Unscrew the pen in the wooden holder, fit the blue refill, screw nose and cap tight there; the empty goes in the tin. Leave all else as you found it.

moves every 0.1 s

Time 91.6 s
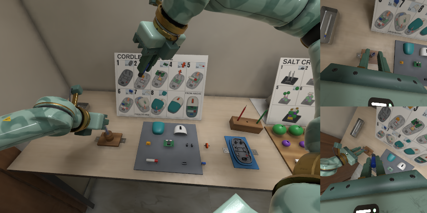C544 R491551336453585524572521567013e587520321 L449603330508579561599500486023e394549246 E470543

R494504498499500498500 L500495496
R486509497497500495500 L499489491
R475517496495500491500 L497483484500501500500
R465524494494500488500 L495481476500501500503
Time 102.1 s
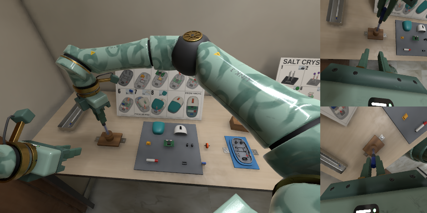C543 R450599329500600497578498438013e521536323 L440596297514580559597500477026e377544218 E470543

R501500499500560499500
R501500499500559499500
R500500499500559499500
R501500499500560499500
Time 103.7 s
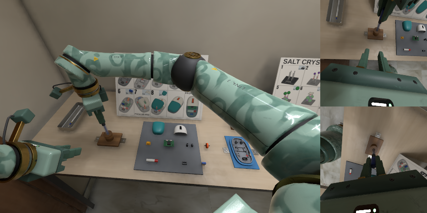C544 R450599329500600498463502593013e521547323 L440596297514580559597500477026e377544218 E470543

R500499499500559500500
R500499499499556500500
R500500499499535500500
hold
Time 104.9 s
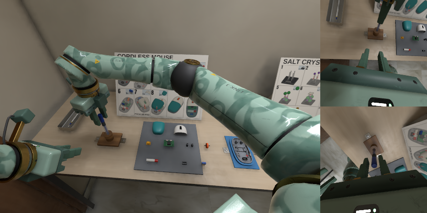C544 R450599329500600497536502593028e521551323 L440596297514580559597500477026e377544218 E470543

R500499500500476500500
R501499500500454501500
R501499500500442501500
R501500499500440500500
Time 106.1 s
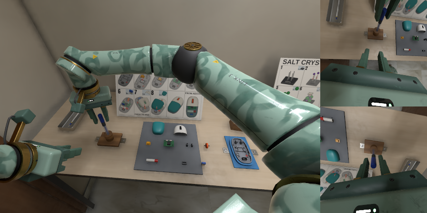C543 R450600329500600497408499461028e521541323 L440596297514580559597500477026e377544218 E470543

R500499500500440501500
R500499500500441501500
R501500500500440500500e500498500
R501500500500440500500
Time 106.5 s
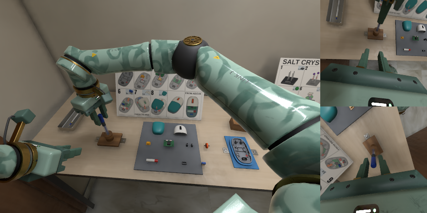C543 R450599330500600497472498404028e521538323 L440596297514580559597500477026e377544218 E470543

R500500500500441501500
R500498499500441501500
R501499499499440500500
R501500500499441500500
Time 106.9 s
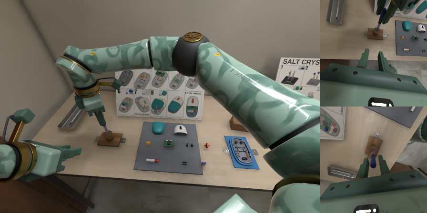C543 R450599329500600497557498418028e521536322 L440596297514580559597500477026e377544218 E470543

R500499500500441501500
R500499499500440501500
R501499499500440501500
R500499500500440501500
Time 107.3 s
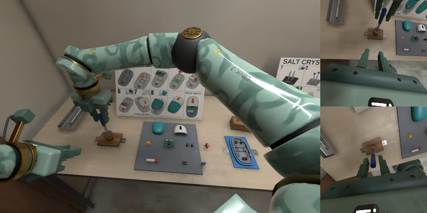C543 R450599329500600497600500492028e521533322 L440596297514580559597500477026e377544218 E470543

R500500500500440500500
R500500500500445500500
R500499499500466500500
R501499500500487500500
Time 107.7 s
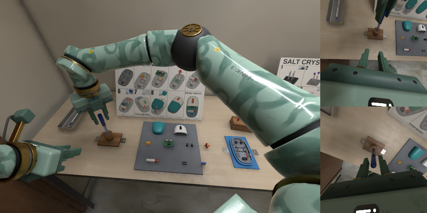C543 R449599329500600497579502561028e520532321 L440596297514580559597500477026e377544218 E470543

hold
hold
R500500499500501500472
hold
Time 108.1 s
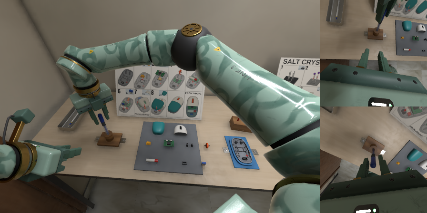C544 R450599330500600497578502563028e520532321 L440596297514580559597500477026e377544218 E470543

hold
R501499500
R501499500500504500500
R500499500500525500500
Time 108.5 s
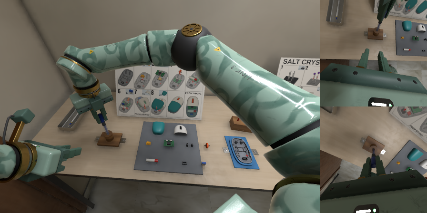C544 R450599329500600497579502561013e520532322 L440596297514580559597500477026e377544218 E470543

R500499499500547499500
R501500499500557499500
R501500500500559500500e502508503
R501500500500560500500
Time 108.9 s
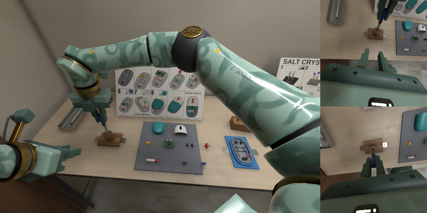C543 R450599330500600497599500489013e521534322 L440596297514580559597500477026e377544218 E470543

R501500500500560499500
R500500499500559499500
R500499499500560499500
R501499499500560499500
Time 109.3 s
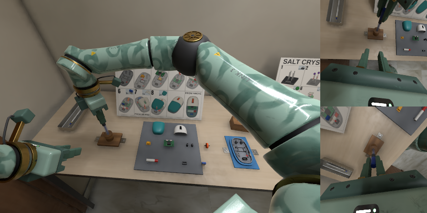C543 R449599329499600497554498416013e521536323 L440596297514580559597500477026e377544218 E470543

R501499499500560499500
R501499499500559499500
R501499499500559499500
R501499499500559499500
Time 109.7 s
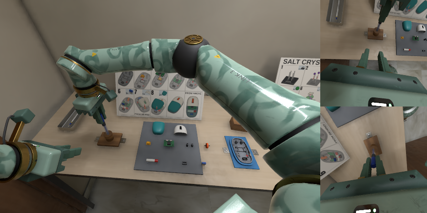C544 R450599329499600498469497405013e521538323 L440596297514580559597500477026e377544218 E470543

R501499499500560499500
R501499499499560499500e500510500
R500499499499560499500
R500500499500559499500
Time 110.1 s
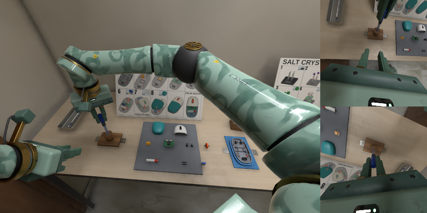C544 R449600330500600497406499465013e521542323 L440596297514580559597500477026e377544218 E470543

R500500498500559499500
R500500498499559500500
R500500499499560500500
R500500499499560500500
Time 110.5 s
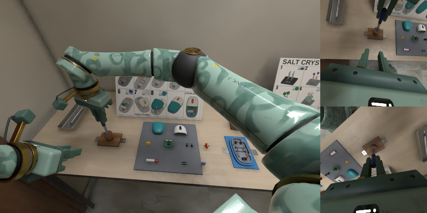C544 R449600330500600498413501550013e521545323 L440597297514580559597500477026e377544218 E470543

R500500499500560499500
R500499499500560499500
R500499499500559500500
R500499499500560500500
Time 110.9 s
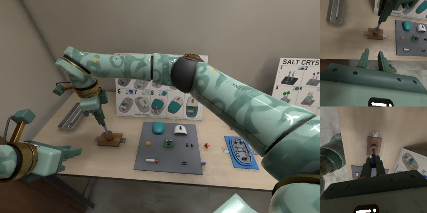C544 R450600330500600498484502599013e521548323 L440597297514580559597500477026e377544218 E470543

R500499499500555500500
R500499499500534500500
R500499499500512501500
hold
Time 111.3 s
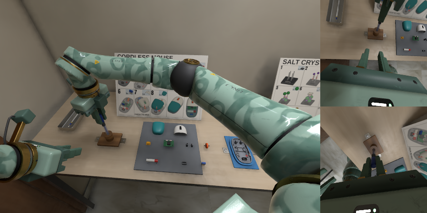C544 R450600330500600498536502593013e521551323 L440596297514580559597500477026e377544218 E470543

hold
R500500499499500500515
hold
hold
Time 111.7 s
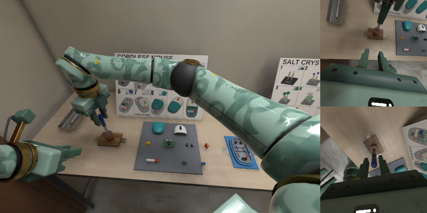C543 R450600330500600497536503593028e521551323 L440596298514580559597500477026e377544218 E470543

R500499500
R500499500500496500500
R500499500500476501500e501500501
R501500499500453501500
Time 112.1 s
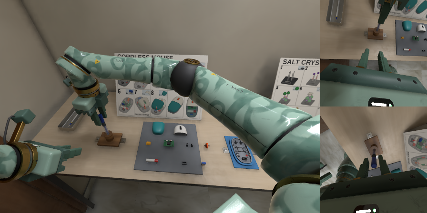C543 R449600330500600497522503597028e521551323 L440596297514580559597500477026e377544218 E470543

R501500499500442500500
R500499500501441501500
R500499500500441501500
R501499500500441500500
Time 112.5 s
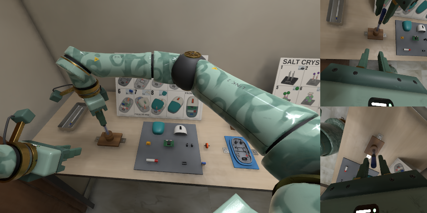C543 R450600330500600497432502573028e521546323 L440596297514580559597500477026e377544218 E470543

R501500500500441500500
R501499499500440501500
R501499499500440501500
R500499500500441501500
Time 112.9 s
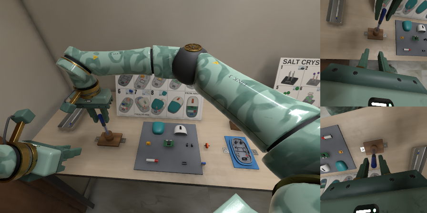C543 R450600329500600497400500493028e521542323 L440596297514580559597500477026e377544218 E470543

R500499500500442501500
R500499500500445501500
R501500500500465500500
R501499500500487500500
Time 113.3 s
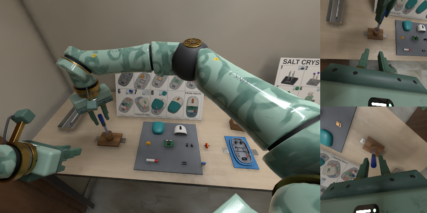C543 R450600330500600497424498435028e521539323 L440596297514580559597500477026e377544218 E470543

hold
R500499499
R500500499
hold
hold
R500500499
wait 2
